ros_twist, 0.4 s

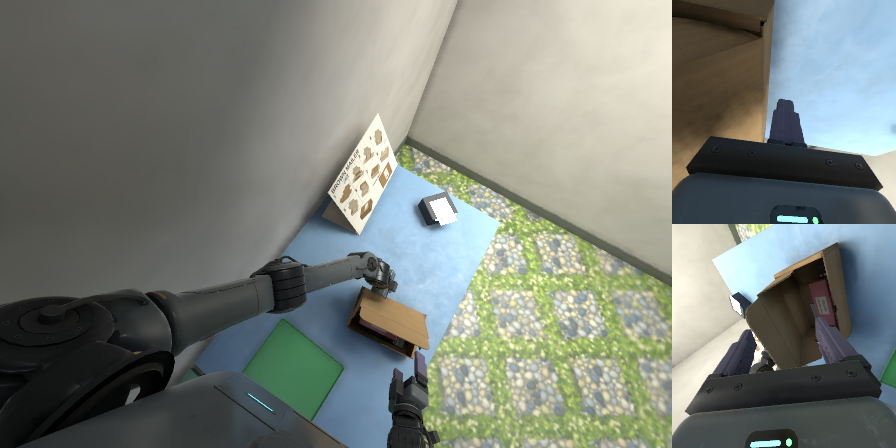R 212 -206 1064, 68 7 -73, -73 18 -66, 84. L 411 -83 888, 6 -34 -94, 100 7 4, 0. Base. Camera 209 27 1878, 32 18 -93, 49 -87 0

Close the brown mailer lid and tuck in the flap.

right_twist: {linear: {x: 0.053, y: 0.018, z: -0.017}, angular: {x: -0.39, y: 0.01, z: 0.37}}
right_gripper: {position: 0.084}
left_twist: {linear: {x: -0.032, y: -0.004, z: -0.013}, angular: {x: 0.02, y: -0.27, z: -0.02}}
left_gripper: {position: 0.000}
cmd_vel: {linear: {x: 0.000, y: 0.000}, angular: {z: 0.000}}
